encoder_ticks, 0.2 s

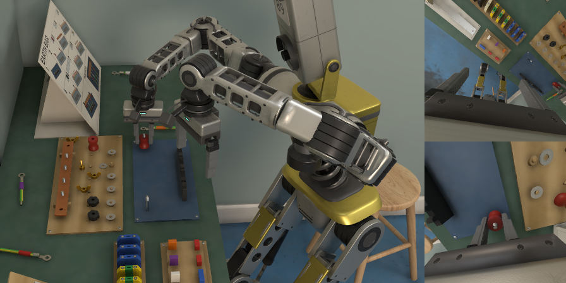R joints 104 100 -112 124 -96 84 -35, 290 -414 33, 1 1 -100, 87 -50 0, 29. L joints 132 19 -101 86 -51 97 -115, 401 46 311, 0 0 -100, 0 -100 0, 110. Torso joints 338. Base. Camera 999 986 1152, -46 -67 -58, -84 54 4
3230,3182,775,3457,953,3004,1648,29,3546,2259,899,3021,1466,3146,744,110,338,0,0,2048

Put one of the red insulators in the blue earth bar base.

3223,3180,768,3455,947,2991,1649,23,3546,2259,899,3021,1466,3146,744,110,338,0,0,2048
